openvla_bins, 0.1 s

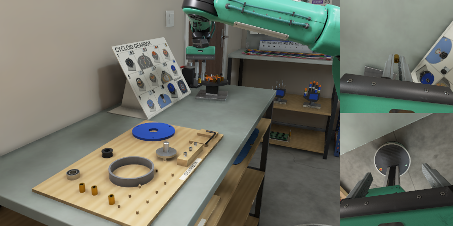R 499 -384 1158, 0 95 33, 62 -25 74, 110. L 121 -145 1206, 1 95 33, -99 -4 14, 11. Base. Camera 403, 0 -94 -33

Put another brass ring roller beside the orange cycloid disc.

128 128 128 128 128 128 255 133 120 145 128 127 128 0 128 128 128
